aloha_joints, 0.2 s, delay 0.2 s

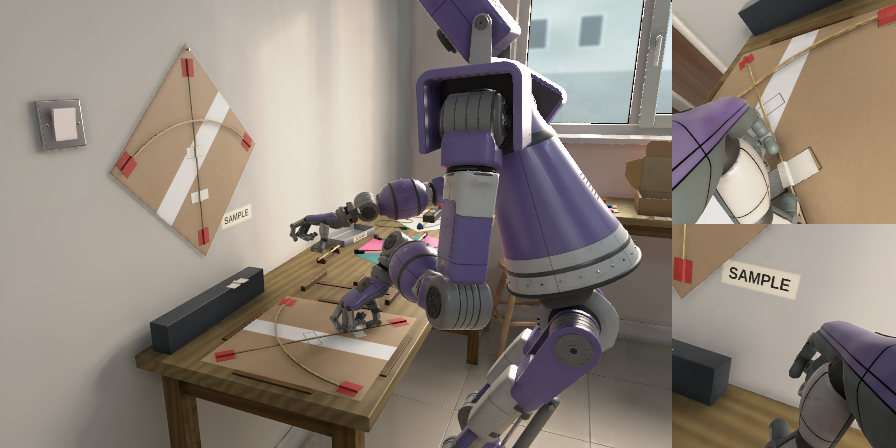R joints 53 37 -51 83 -150 16 -134, 604 -115 103, 32 47 -82, 91 8 40, 29, tips 16 16 107, 16 78 107, 6 44 74, -10 40 66. L joints 17 16 -48 112 -30 -99 91, 321 106 0, 0 0 -100, -69 -73 0, 28, tips 16 -17 107, 16 -77 107, 7 -44 73, -10 -40 65. Torso joints 467. Base. Camera -157 1078 561, 46 -85 -27, -88 -47 -2
[0.301, 0.286, -0.829, 1.956, -0.516, -1.736, 1.593, 0.29, 0.016, -0.017, 0.107, 0.016, -0.077, 0.107, 0.007, -0.044, 0.073, -0.010, -0.040, 0.065, 0.919, 0.654, -0.889, 1.454, -2.626, 0.283, -2.346, 0.30, 0.016, 0.016, 0.107, 0.016, 0.078, 0.107, 0.006, 0.044, 0.074, -0.010, 0.040, 0.066, 0.467, 0.000, 0.000, 0.000]

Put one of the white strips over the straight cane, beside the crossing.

[0.301, 0.286, -0.828, 1.962, -0.517, -1.742, 1.588, 0.23, 0.016, -0.021, 0.106, 0.016, -0.072, 0.107, 0.006, -0.044, 0.070, -0.010, -0.040, 0.062, 0.919, 0.654, -0.889, 1.454, -2.626, 0.283, -2.346, 0.31, 0.015, 0.016, 0.107, 0.016, 0.078, 0.107, 0.006, 0.044, 0.075, -0.009, 0.040, 0.066, 0.467, 0.000, 0.000, 0.000]
